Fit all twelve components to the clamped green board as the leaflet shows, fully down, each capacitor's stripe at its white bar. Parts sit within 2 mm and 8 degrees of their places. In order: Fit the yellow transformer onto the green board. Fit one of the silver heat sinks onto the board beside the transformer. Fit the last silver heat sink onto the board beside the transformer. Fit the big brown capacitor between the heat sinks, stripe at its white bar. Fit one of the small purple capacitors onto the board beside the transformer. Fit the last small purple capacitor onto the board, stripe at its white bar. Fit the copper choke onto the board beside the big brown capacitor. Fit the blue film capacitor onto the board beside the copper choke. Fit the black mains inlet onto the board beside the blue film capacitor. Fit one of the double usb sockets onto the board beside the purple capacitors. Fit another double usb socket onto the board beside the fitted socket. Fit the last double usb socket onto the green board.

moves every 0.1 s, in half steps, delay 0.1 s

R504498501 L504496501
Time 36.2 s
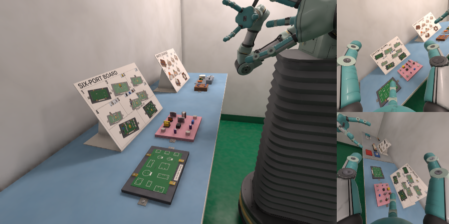C524 R567495456428507431431506572142t500418647i571541647m429541647e610555523 L555502377434511574574493567142t500582647i571459647m429459647e624559327

B501504498
B504514495
B508527489
L495502493 B511540484
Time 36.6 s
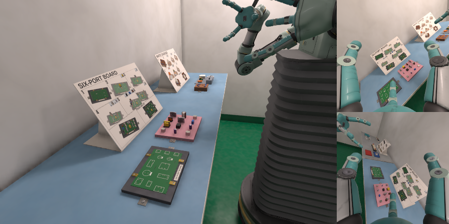C524 R566495455427507431432506573142t500418647i571541647m429541647e610555521 L554501376435511575575494566142t500582647i571459647m429459647e622558326

B514549481
B516553480
B516553480
B514548481
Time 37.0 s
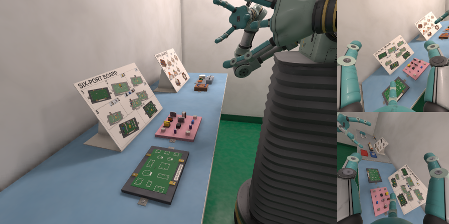C524 R552495442424508435436506576142t500418647i571541647m429541647e602555509 L536502364439511578578493562142t500582647i571459647m429459647e604558313

B511539484
R512494511 B508527489
B504514494
L509494506
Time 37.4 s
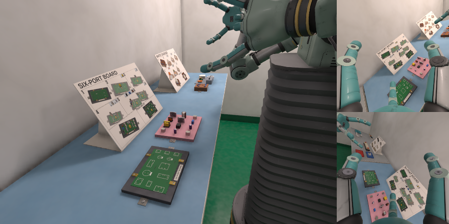C524 R543495435421508439439506579142t500418647i571541647m429541647e595555499 L523502358442511581581493559142t500582647i571459647m429459647e587558302

hold
hold
hold
hold
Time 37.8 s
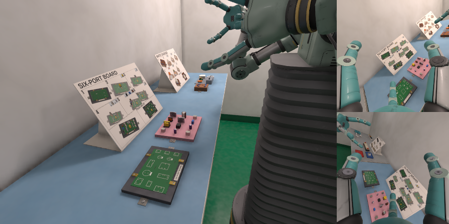C524 R545495436421507439439506579142t500418647i571541647m429541647e594555499 L525501359442511581581494559142t500582647i571459647m429459647e586558302

hold
hold
hold
R505496503 L505496503
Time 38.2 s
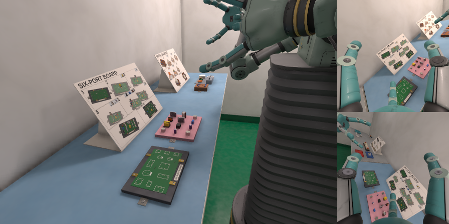C524 R544495435421507439439506579142t500418647i571541647m429541647e594555498 L523502358442511581581493559142t500582647i571459647m429459647e587559302

hold
L499500504
R502498498 L494500509500502498500
L490502518503504496500
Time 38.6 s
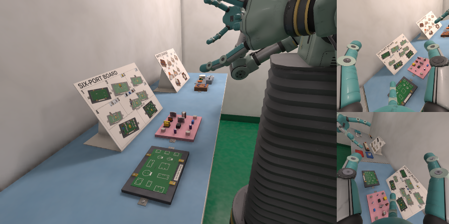C524 R544495435421507439439506579142t500418647i571541647m429541647e594555498 L523502358442511581581493559142t500582647i571459647m429459647e587559302

L484502527503504495500
L481506535504506493500
L475508542502506490500
L472512549502508488500
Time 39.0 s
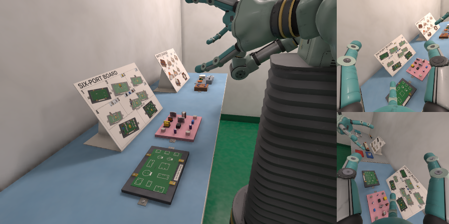C524 R544495435421507439439506579142t500418647i571541647m429541647e594555498 L521503362444511582582490557142t500582647i571459647m429459647e585558302

L468514559502510488500
L464518566503510486500
L462522574503510486500
L463528580501510484500
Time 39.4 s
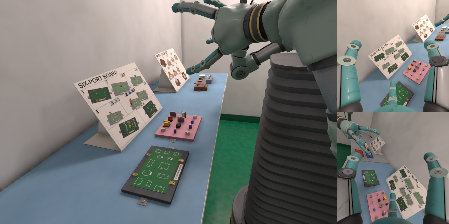C524 R544495435421507439439506579142t500418647i571541647m429541647e594555498 L515506371450514585584483552142t500582647i571459647m429459647e580556303

L466532587500510482500
L467538589498510481500
L471544594498510481500
L474550595496510481500e454480515
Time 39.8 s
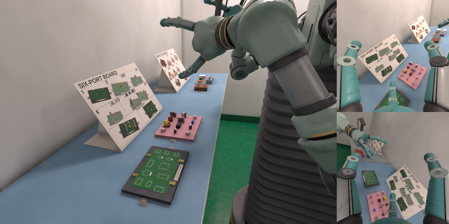C524 R544495435421507439439506579142t500418647i571541647m429541647e594555498 L509511384456518588584475548142t500582647i571459647m429459647e573554305

L478556596494510480500e454476513
L483562594491508482500e455472511
L485568591490508482500e457474512
L490574588490508482500e459474512
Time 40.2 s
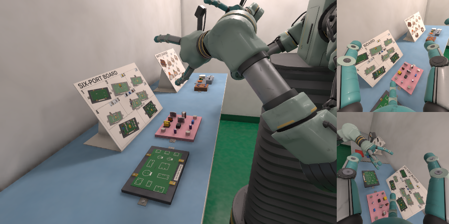C524 R544495435421507439439506579142t500418647i571541647m429541647e594555498 L506521399463525589584468544142t500582647i571459647m429459647e566551307

L496578581488506481500e461472510
L499584573487504483500e466472507
L505586564485504485500e468472508
L507588557485504485500e470474506
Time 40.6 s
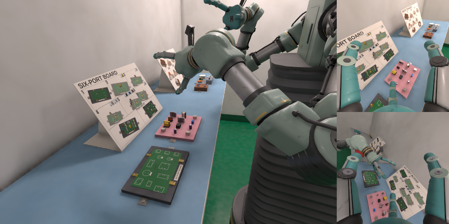C524 R544495435421507439439506579142t500418647i571541647m429541647e594555498 L504533411469534589582463544142t500582647i571459647m429459647e560547309

L509588547484504487500e472474508
L510588539484502487500e474474507
L512586531484500489500e477474503
L514582523486500489500e479476504
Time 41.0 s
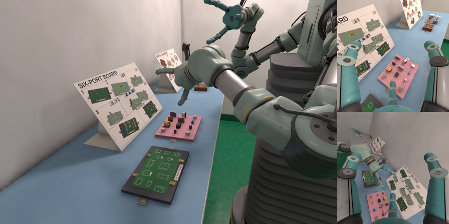C524 R544495435421507439439506579142t500418647i571541647m429541647e594555498 L505547418473543586580460545142t500582647i571459647m429459647e555543310

L515576515486500491500e481478502
L514570509487500491500e485480503
L515564505487500491500e487484503
L514556501489500494500e489484502
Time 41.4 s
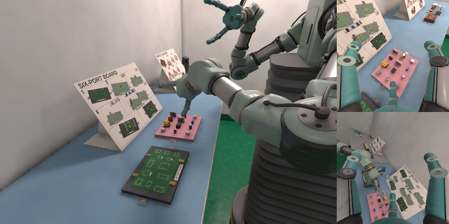C524 R544495435421507439439506579142t500418647i571541647m429541647e594555498 L507560421475551582578460548142t500582647i571459647m429459647e553539310

L513548498491500494500e492488500
L511540498491500496500e491490502
L509530498493500496500e493494503
L509522498e493494503
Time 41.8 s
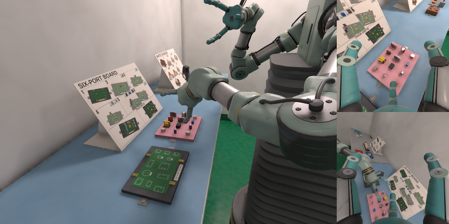C524 R544495435421507439439506579142t500418647i571541647m429541647e594555498 L508568421477556580577460550142t500582647i571459647m429459647e552537310

hold
hold
hold
hold
hold
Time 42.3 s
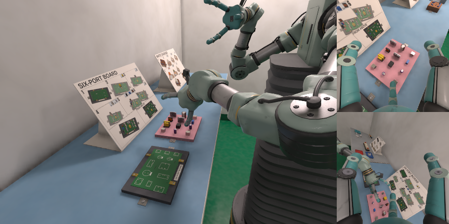C524 R544495435421507439439506579142t500418647i571541647m429541647e594555498 L509570420478557579576460551142t500582647i571459647m429459647e551536309

hold
L504496501
L506494501
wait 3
R506498509 L501498504491496494500
R510496522 L497500505482494486500
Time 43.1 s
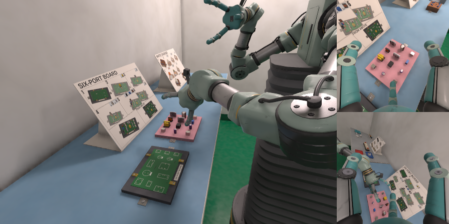C524 R544495435421507439439506579142t500418647i571541647m429541647e594555498 L509570420478557579576460551142t500582647i571459647m429459647e551536309

R515496544 L491506513471490480500
R523496566 L484512517464488474500
R531498590e554504576 L477518524459484473500
R537498610e572504588 L470524527457484473500
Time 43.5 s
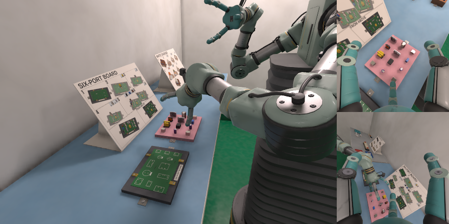C524 R545495440421507439439506579142t500418647i571541647m429541647e596555503 L508571421480568571570460558142t500582647i571459647m429459647e546536314

R541498627e589506596 L463532529456482475500
R545496638e602504601 L459536530456480475500
R548496645e611504596 L456540534456480477500
R549496647e613502586 L456540536454480476500
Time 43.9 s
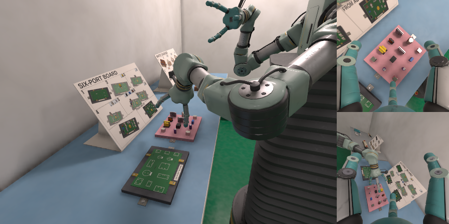C524 R550495458421507439439506579142t500418647i571541647m429541647e608555518 L503577425485584552559465573142t500582647i571459647m429459647e537535329

R546496642e608502571 L456538534453480478500
R544496636e598500559 L461536533453478480500
R539496618e584498546 L466530528455478483500
R534496601e568496534 L473524523454478484500
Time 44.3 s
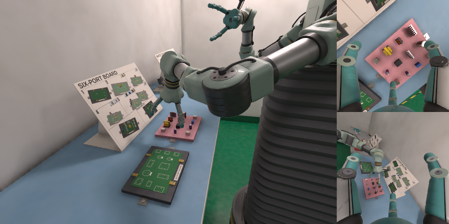C524 R557495480421507439439506579142t500418647i571541647m429541647e625555530 L496584429492595529547477585142t500582647i571459647m429459647e528531347

R526496575e549496522 L480516516458480487500
R518496551e532498513 L487510512462482488500
R510498529e515500505 L493504507
L496500501484492497500
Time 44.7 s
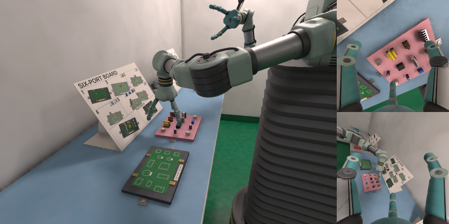C524 R561495494421507439439506579142t500418647i571541647m429541647e635555535 L492588432499600506536494593142t500582647i571459647m429459647e524527364

hold
hold
R503496496
hold
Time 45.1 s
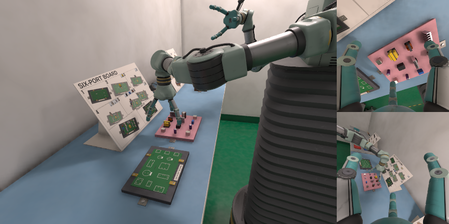C524 R562495496421507439439506579142t500418647i571541647m429541647e636555535 L491588432500600500533500594142t500582647i571459647m429459647e523525369

hold
hold
R503496496
hold
hold
R503496496
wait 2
Lt500492500i493504500m507504500
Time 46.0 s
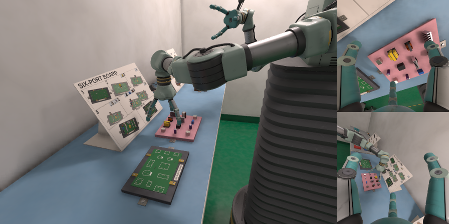C524 R562495495421507439439506579142t500418647i571541647m429541647e636555536 L491588432500600500533500594142t500582647i571459647m429459647e523525369

Lt500488500i489506500m510506500
Lt500489500i490506500m510506500
Lt500491500i491505500m509505500
Lt500494500i490506500m510506500
Lt500495500i490506500m510506500
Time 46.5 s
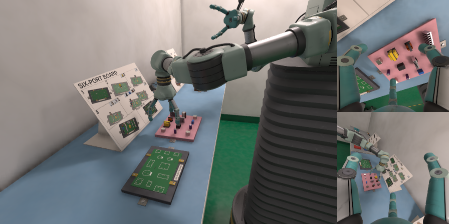C524 R562495495421507439439506579142t500418647i571541647m429541647e636554536 L491588432500600500533500594122t500569647i559466647m440466647e523525369

Lt500495500i491505500m509505500
Lt500493500i490506500m510505500
Lt500492500i490506500m510506500
Lt500492500i490506500m510506500
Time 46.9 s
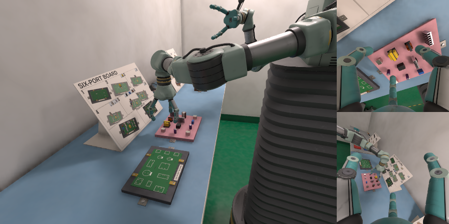C524 R562495495421507439439506579142t500418647i571541647m429541647e636554536 L491588432500600499533500594099t500562647i548472647m452472647e523525369

Lt500492500i490506500m510506500
Lt500492500i490506500m510506500
Lt500492500i489506500m511506500
Lt500490500i489506500m511506500
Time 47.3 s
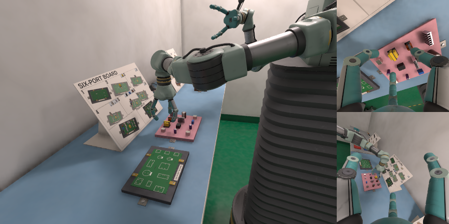C524 R562495495421507439439506579142t500418647i571541647m429541647e636554536 L491588432500600500533500594074t500552647i536479647m464479647e523525369

Lt500488500i489506500m511506500
Lt500488500i495503500m505503500
Lt500487500i495503500m505503500
Lt500487500
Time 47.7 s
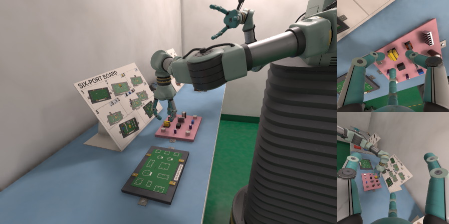C524 R562495495421507439439506579142t500418647i571541647m429541647e636554536 L491588432500600500533500594048t500538647i524486647m475486647e523525369

Lt500492497i488507495m512507495
Lt500497500i499500500m501501500
Lt500498500
Li505497502
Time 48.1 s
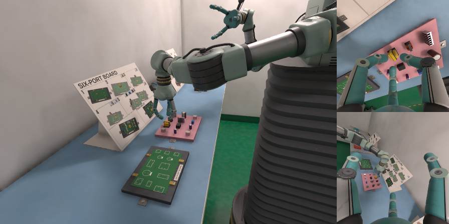C524 R562495495421507439439506579142t500418647i571541647m429541647e636554536 L491588432500600499533500594028t500527645i517490645m483490645e523525369

hold
hold
L501518496
L501538496
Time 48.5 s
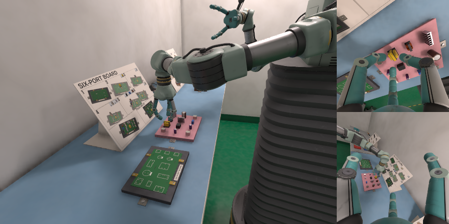C524 R562495495421507439439506579142t500418647i571541647m429541647e636554536 L491588432500600500533500594035t500525647i522487647m478488647e524525369

L501550496
L501546496502502500500
L502530498
hold
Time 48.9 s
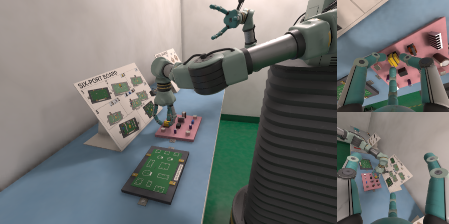C524 R562495495421507439439506579142t500418647i571541647m429541647e636554536 L491595432500600500533500594035t500525647i522487647m478488647e524528370

L502504498
hold
hold
hold
Lt500496500i496503500m504502500
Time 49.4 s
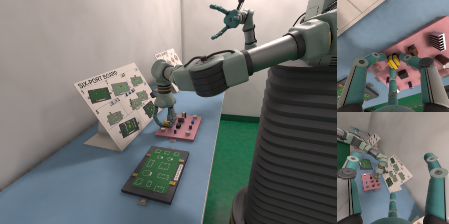C524 R562495495421507439439506579142t500418647i571541647m429541647e636554536 L491597432500600500534500594035t500525647i522487647m478488647e525530370

Lt500495500m505503500
Lt500495500i495503500m505503500
Lt500495500i495503500m505503500
Lt500499500i497501500m501501500
Lt500497498i495503497m505503497
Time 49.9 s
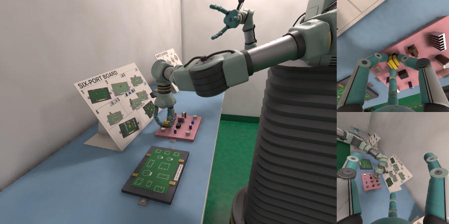C524 R562495495421507439439506579142t500418647i571541647m429541647e636554536 L491597432500600500534500594025t500520647i518490647m482490648e525530370

Lt500494497i491505495m510505495
Lt500491496i489506494m513507493
Lm512506494
hold
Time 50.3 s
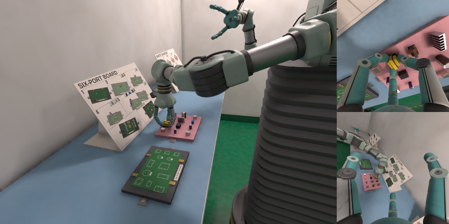C524 R562495495421507439439506579142t500418647i571541647m429541647e636555536 L491597432500600500534500594023t500519646i517491646m483491647e525530370

hold
L502486498
L502474498
L502454498
L502440498
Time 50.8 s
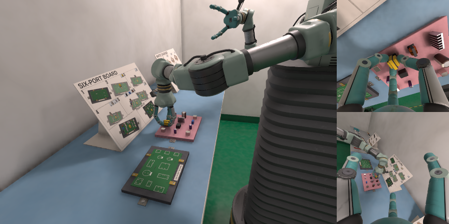C524 R562495495421507439439506579142t500418647i571541647m429541647e636555536 L491595432500600500534500594023t500519646i517491646m483491647e525529369

L502438498
L500446498
L500462498
hold
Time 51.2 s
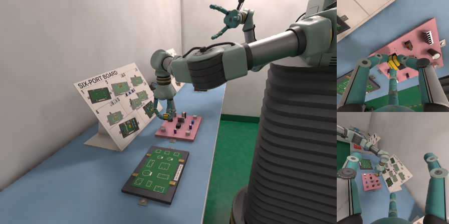C524 R562495495421507439439506579142t500418647i571541647m429541647e636554536 L491587432500600500534500594023t500519646i517491646m483491647e523524368

hold
hold
hold
L502488482500498500500
L502480460
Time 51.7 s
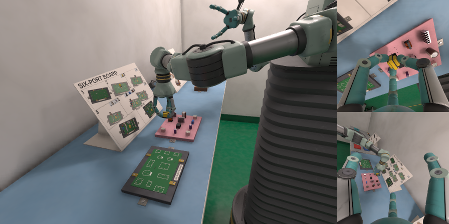C524 R562495495421507439439506579142t500418647i571541647m429541647e636555536 L491585432500600500534500594023t500519646i517491646m483491647e523523368

L500478422
L501484388e508496404
L498492363e515500385
L498500351
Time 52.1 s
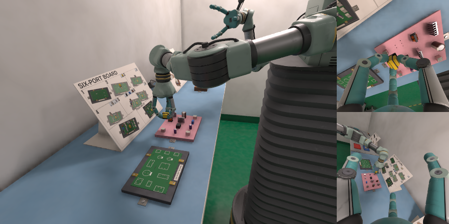C524 R562495495421507439439506579142t500418647i571541647m429541647e636554536 L491583423500600500533500594023t500519646i517491646m483491647e523521360

L496502348
L498504349
L498504349
L498504349
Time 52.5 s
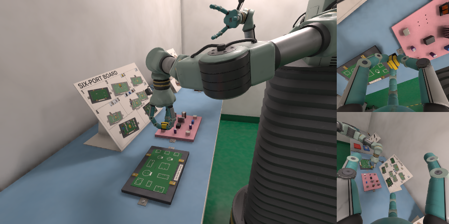C524 R562495495421507439439506579142t500418647i571541647m429541647e636555536 L490583401500600500533500594023t500519646i517491646m483491647e527521340

L498508349
L498512353
L499520375
L499526404t500493497i488505494m512505494
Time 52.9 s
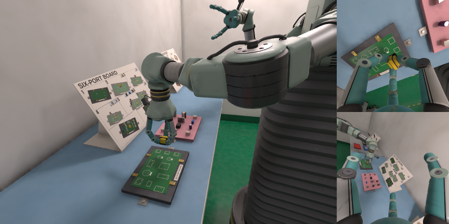C524 R562495495421507439439506579142t500418647i571541647m429541647e636555535 L489585378500600500533500594023t500519646i517491646m483491647e534519323

L501530443
L502532472
L502522490
hold
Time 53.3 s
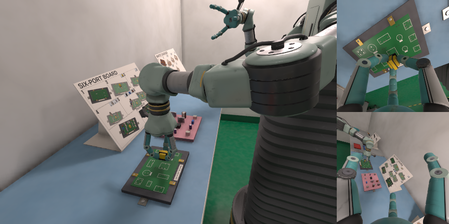C524 R562495495421507439439506579142t500418647i571541647m429541647e636555535 L489589366500600501533499594023t500519646i517490646m483491647e539519316

hold
hold
L504498501
hold
L502500500
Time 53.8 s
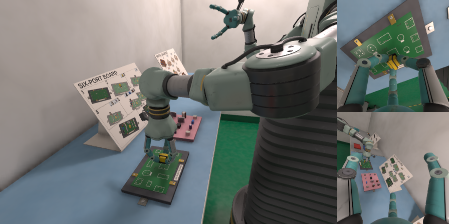C524 R562495495421507439439506579142t500418647i571541647m429541647e636555535 L489591365500600500533500594023t500519646i517490646m483491647e539520316

L501510504
L499520506
L501522504500502500500
L504518503
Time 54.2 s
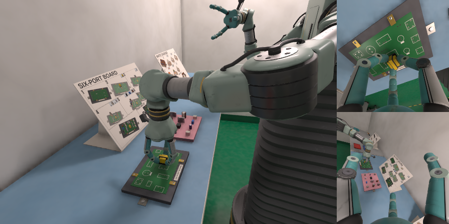C524 R562495495421507439439506579142t500418647i571541647m429541647e636555535 L489593366500600500533500594023t500519646i517490646m483491647e539520317

L504512499
L506510499
hold
L504502499
